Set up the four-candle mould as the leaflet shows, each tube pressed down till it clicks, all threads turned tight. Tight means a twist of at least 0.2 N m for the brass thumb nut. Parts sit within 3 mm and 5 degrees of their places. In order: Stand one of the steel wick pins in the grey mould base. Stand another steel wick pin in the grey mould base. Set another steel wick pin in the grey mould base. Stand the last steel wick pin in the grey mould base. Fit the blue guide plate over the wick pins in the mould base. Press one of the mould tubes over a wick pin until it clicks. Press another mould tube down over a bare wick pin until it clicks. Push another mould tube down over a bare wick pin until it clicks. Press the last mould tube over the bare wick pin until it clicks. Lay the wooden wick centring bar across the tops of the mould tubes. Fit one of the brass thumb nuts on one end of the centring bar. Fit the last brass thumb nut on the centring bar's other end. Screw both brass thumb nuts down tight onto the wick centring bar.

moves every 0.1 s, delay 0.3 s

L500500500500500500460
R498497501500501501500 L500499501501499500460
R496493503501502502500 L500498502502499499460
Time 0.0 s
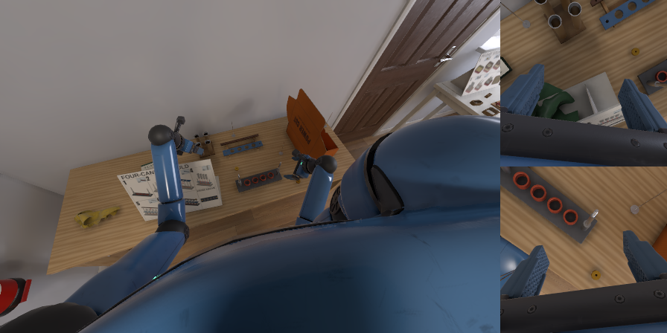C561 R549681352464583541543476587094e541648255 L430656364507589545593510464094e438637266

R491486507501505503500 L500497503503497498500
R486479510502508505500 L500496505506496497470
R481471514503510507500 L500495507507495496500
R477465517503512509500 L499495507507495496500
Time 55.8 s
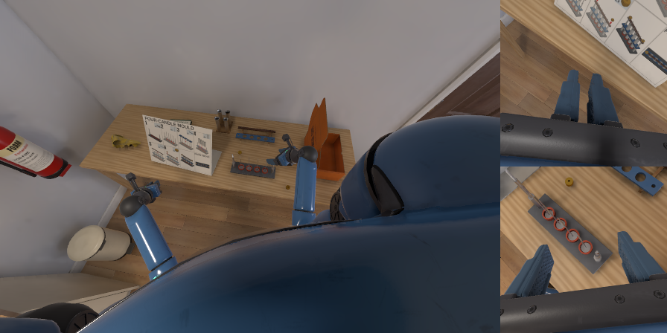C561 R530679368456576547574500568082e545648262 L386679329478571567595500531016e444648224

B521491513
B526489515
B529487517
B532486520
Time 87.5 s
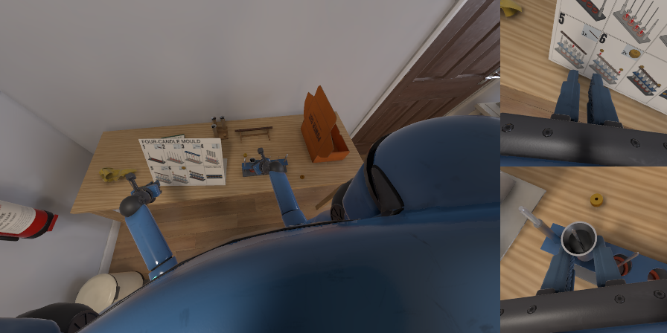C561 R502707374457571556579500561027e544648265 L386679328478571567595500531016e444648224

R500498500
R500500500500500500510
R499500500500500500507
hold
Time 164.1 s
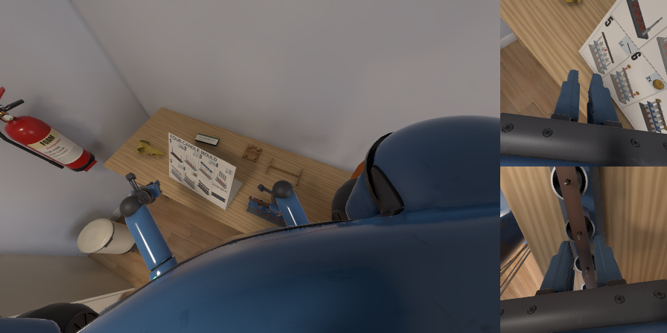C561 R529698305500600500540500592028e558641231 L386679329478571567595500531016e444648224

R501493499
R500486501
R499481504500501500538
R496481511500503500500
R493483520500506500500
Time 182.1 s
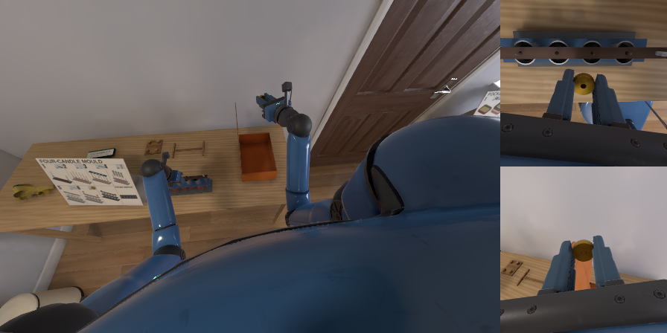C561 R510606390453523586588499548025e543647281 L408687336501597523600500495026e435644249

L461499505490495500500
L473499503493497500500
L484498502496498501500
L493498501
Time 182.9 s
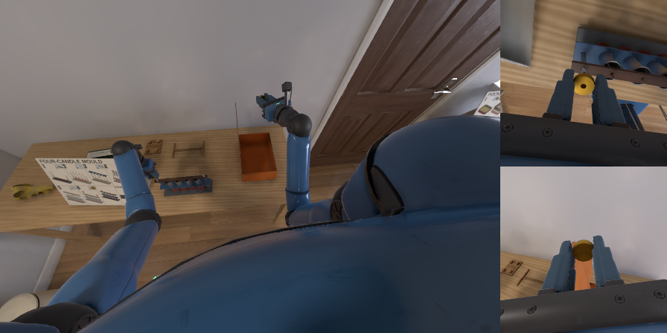C561 R510606390453523585588499548025e543647281 L377686340500600500599500511026e417629271

L500504500
L501506499
L501507499
L500508500
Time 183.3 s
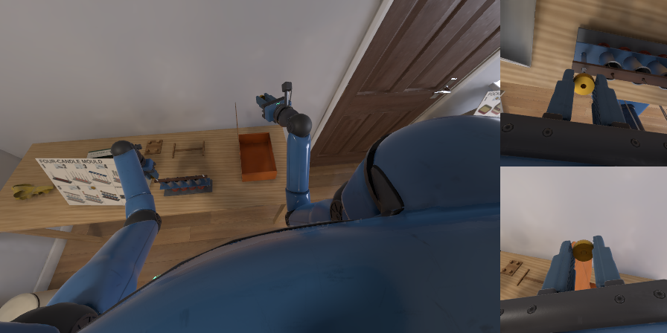C561 R510606390453523585588499548025e543647281 L377686340500600500599500511026e417629271

L500508500
L500509500
L500509500
L500507500
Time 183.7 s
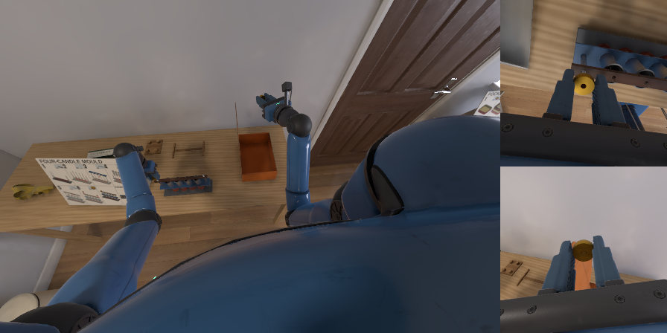C561 R510606390453523585588499548025e543647281 L377690340500600500599500511026e417629271

L500504500
L500502500
hold
hold
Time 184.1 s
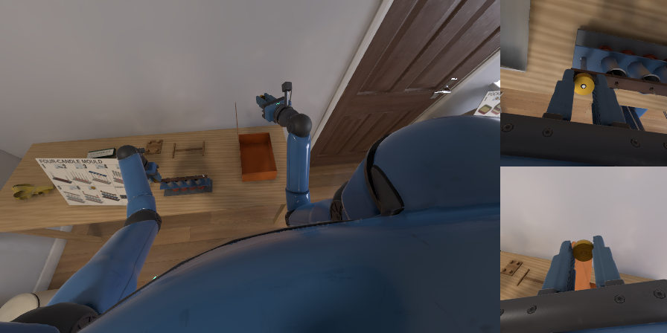C561 R510606390453523585588499548025e543647281 L377694340500600500599500511026e417629271

hold
L500501500500521500500
L500501500500543500500
L500501500500551500500
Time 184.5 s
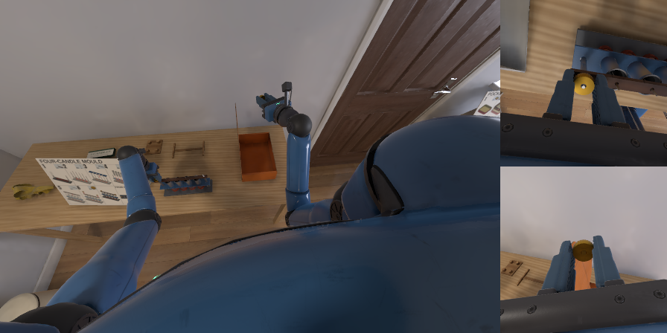C561 R510606390453523586588499548025e543647281 L377694340500600500599500511026e417629272

L499501501500552500500
L499501501500552499500
L499501501500552499500
L499501501500552500500
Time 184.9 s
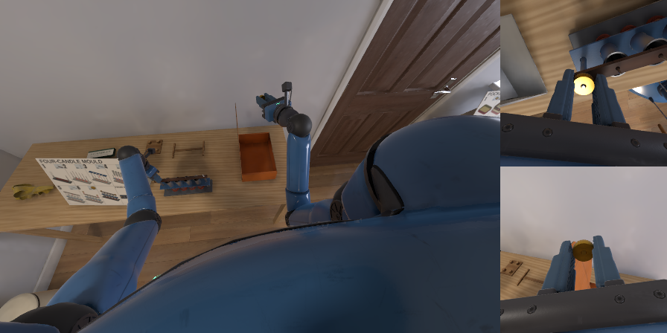C561 R510606390453523586588500548025e543647281 L377694340500600500588500452026e417629272

L499501501501552500500
L499501501501552500500
L499501501500552500500
L499501501500552500500
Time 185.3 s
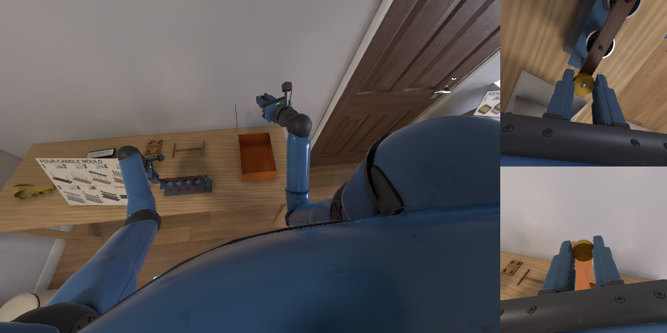C561 R509606390453523586588500548025e543647282 L377694340500600500528500404026e417629272

L499501501501552500500
L499501501501552500500
L499501501500552500500
L499501502500552500500
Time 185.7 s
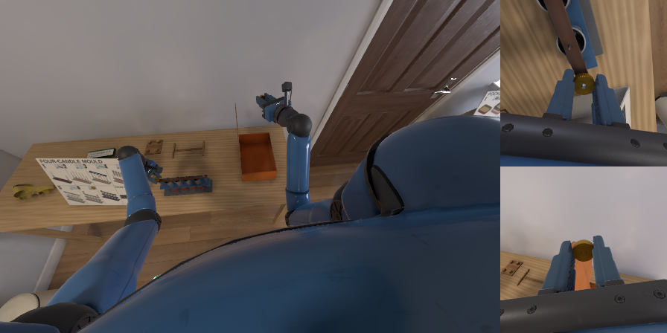C561 R509606390453523586588499548025e543647282 L377694340500600500452500412026e417629272

L499501502501552500500
L499501502501552500500
L499501502500552500500
L499501502500552500500
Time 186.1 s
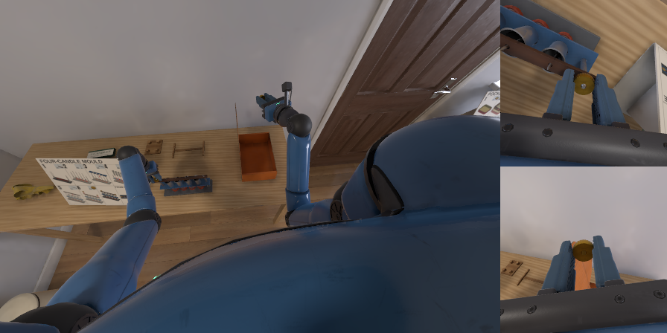C561 R509606390453523586588499548025e543647282 L377694340500600500404500472026e417629272

L500501502501552500500
L500501502501552500500
L500501501500552499500
L500501501500552500500
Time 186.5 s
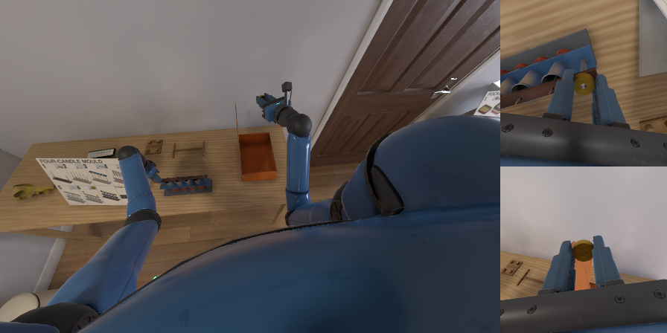C561 R509606390453523586588499548025e543647282 L377694340500600500412500548026e417629272

L500501501500552500500
L500501501500552500500
L500501501501552500500
L500501501500552500500
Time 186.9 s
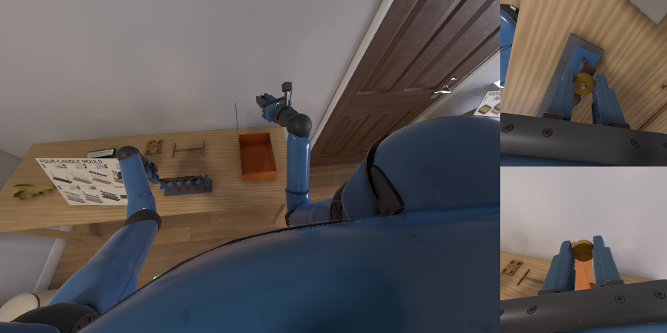C561 R510606390453523586588499548025e543647282 L377694340500600500472500596026e417629272

L500501501500548500500
L500501501500530499500
L500501501500511500500
hold
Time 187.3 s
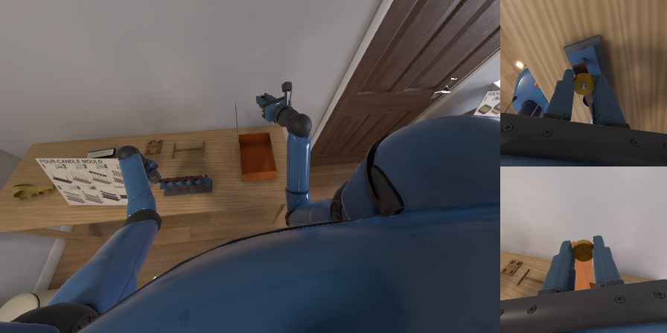C561 R510606390453523586588499548025e543647282 L377694340500600500547500588026e417629272

hold
R495501500499499499500
R490503499497497498500
R483506498494494497500
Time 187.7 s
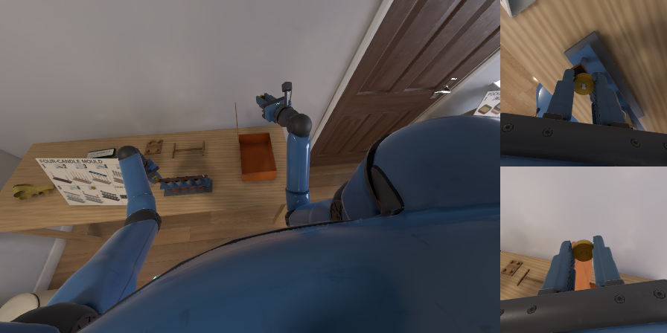C561 R510606390453523586588499548025e543647282 L377694340500600500562500578026e417629272

R476507496492492496500
R469509495491490494500
R465511495490488492500
R463511494489488492500
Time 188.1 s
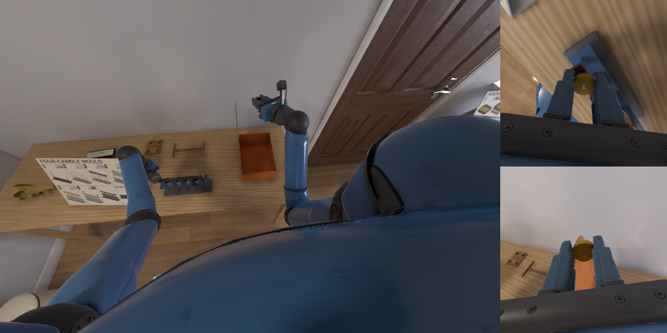C561 R504608389449530581584500554025e542646284 L377694340500600500562500578026e417629272

R464511494490488492500
R465511494491487491500
R465510493491487490500
R465510493491488490500
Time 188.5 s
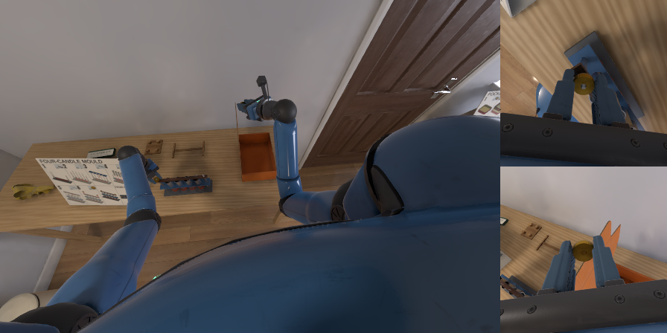C561 R488613387441547566574500567025e538643294 L377694340500600500562500578026e417629272

R466511494491488490500
R467513493492488490500
R469515491493488489500
R473522487493488489500
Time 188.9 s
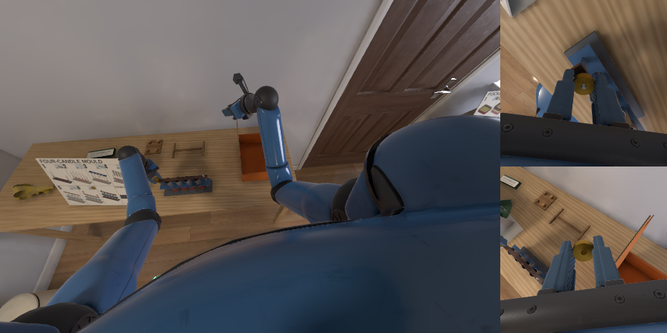C561 R473618384439564546560499580025e530638304 L377694340500600500562500578026e417629272

R476529483494488488500
R479537480494489488500
R481541477495489487500
R483543476495489487500
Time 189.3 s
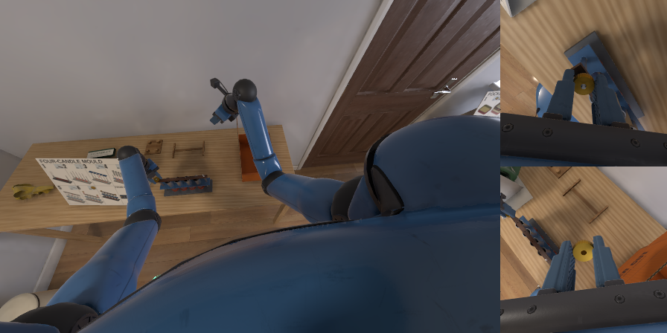C561 R461625380443577530546500589025e522633309 L377694340500600500562500578026e417629272

R484543477496489487500
R484543477496489487500
R484543477497489487500
R485542478498489487500
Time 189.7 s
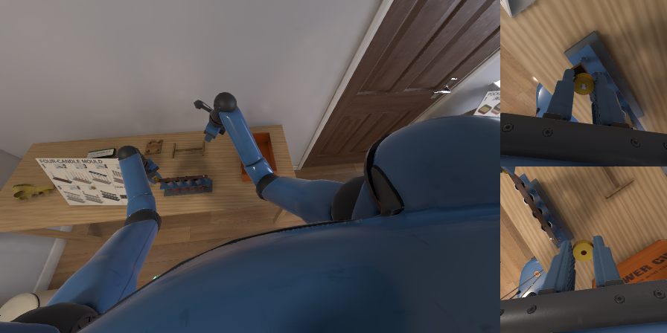C561 R452645368458590512528500596025e516633306 L377694340500600500562500578026e417629272

R485541478498489486500
R485540479499488487500
R485539480500488487500
R487535481500490488500
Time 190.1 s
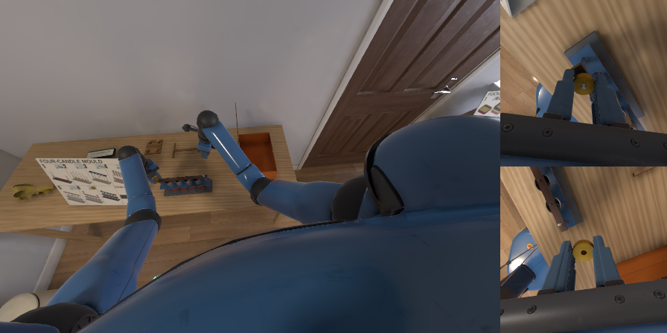C561 R445664358476597503511500599025e511633302 L377694340500600500562500578026e417629272

R488529484500492491500
R492521489501494494500
R496513494501496496500
R498505498500498498500
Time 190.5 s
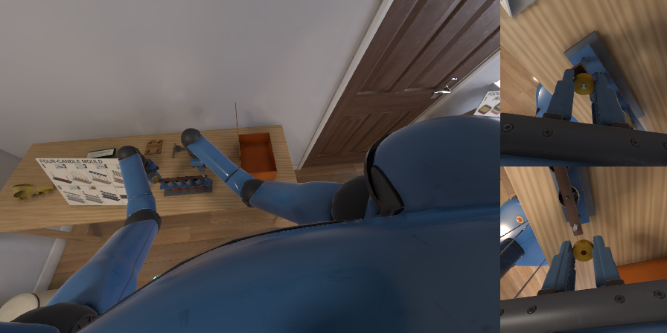C561 R439681349495600499494500600025e504631299 L377694340500600500562500578026e417629272

hold
R500500500
hold
hold
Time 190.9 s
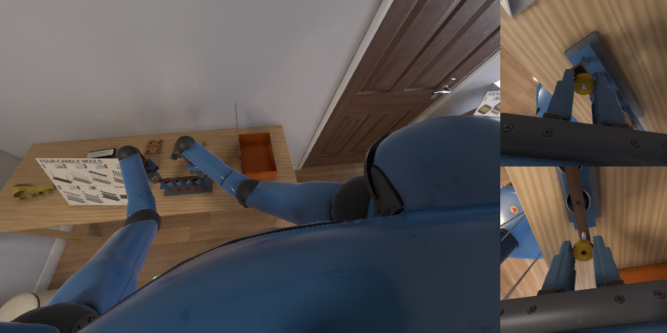C561 R437686347500600500489500599025e500629298 L377694340500600500562500578026e417629272

R500502501
R500504501
R500506501
R500508500
R500509500
R500509500
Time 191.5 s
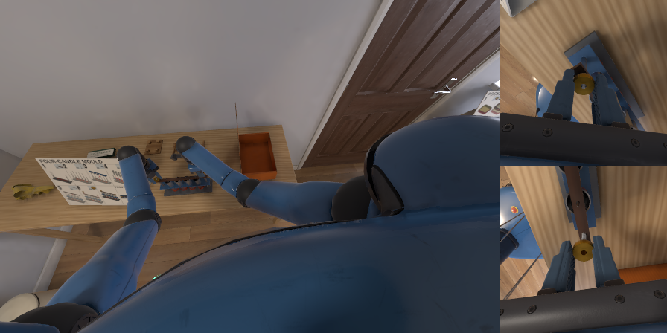C561 R437687347500600500489500599025e500629299 L377694340500600500562500578026e417629272

R499509501
R500510500
R500508500
R500505500
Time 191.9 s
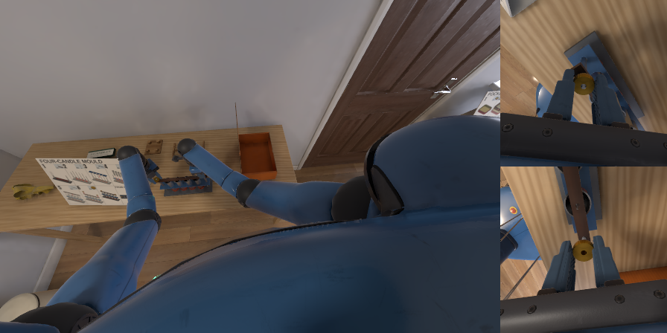C561 R437691347500600500489500599025e500629299 L377694340500600500562500578026e417629272

R500502500
hold
hold
R500501500500522500500
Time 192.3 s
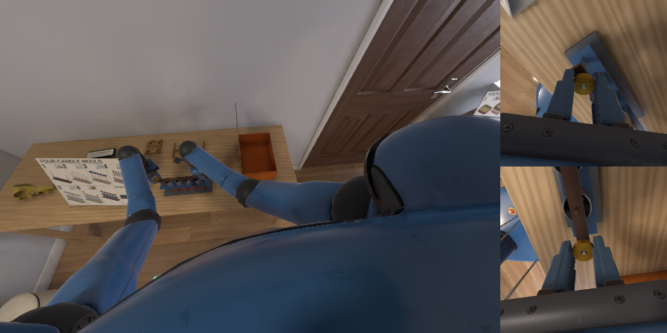C561 R437694347500600500489500599025e500629299 L377694340500600500562500578026e417629272

R500501500500541500500
R500501500500529500500
R500501500500510500500
hold
hold
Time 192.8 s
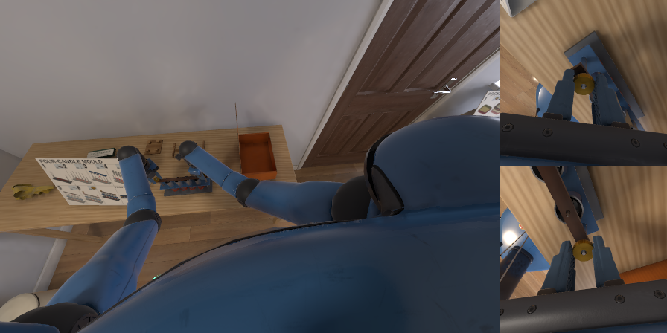C561 R437694347500600500520500598025e500628299 L377694340500600500562500578026e417629272

L500500500
hold
hold
hold
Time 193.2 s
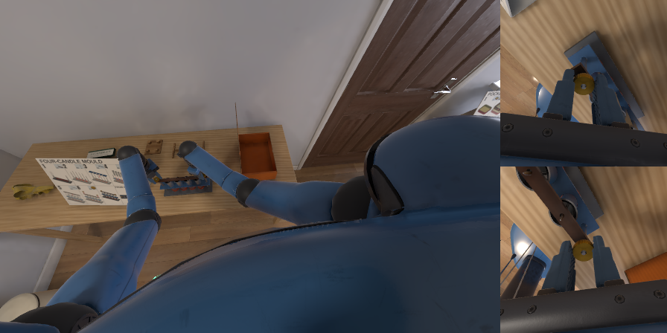C561 R437694347500600500528500596025e500628299 L377694340500600500562500578026e417629272

R500501500500500500512 L500500500500500500512
hold
hold
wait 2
L500500500
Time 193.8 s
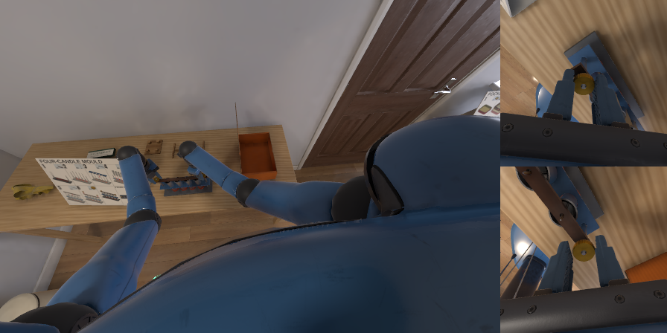C561 R437694347500600500529500596037e500629299 L377694340500600500562500578026e417629271

R500499500500498500500 L500500500500499500500
R500499500500482500500 L500500500500486500500
R501500500500461500500 L501500500500468500500
R501500500500449500500 L501500500500459500500
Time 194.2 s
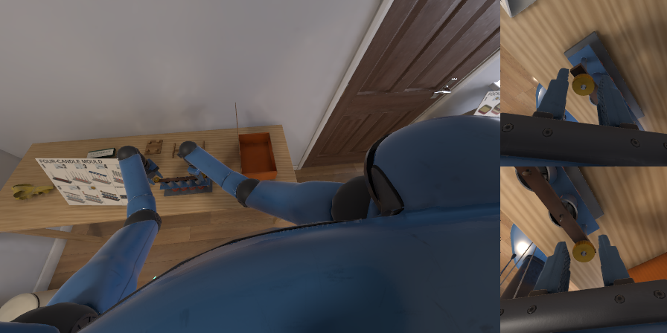C561 R437695347500600500528500596037e500629298 L377694340500600500562500578038e417629271

R500500500500447500500 L500500500500458500500
R500499499499447500500 L500500500500458500500
R500499499499447500500 L500500500500457500500
R500500500500447500500 L500500500500457500500
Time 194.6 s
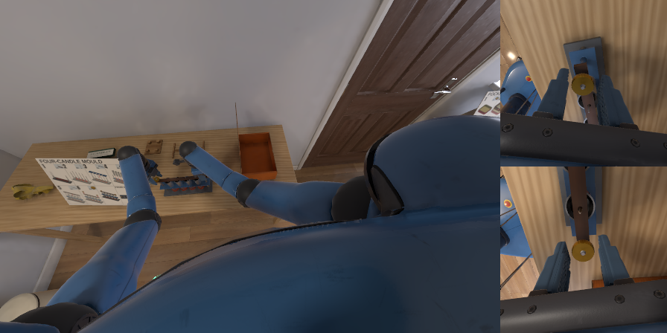C561 R437695347500600500469500595037e500629298 L377695340500600500519500598038e417629271

R500500500500447500500 L500499500500457500500
R500500500499447500500 L500499500500457500500
R500499500499447500500 L500500500500458500500
R501500500500447500500 L500500500500458500500
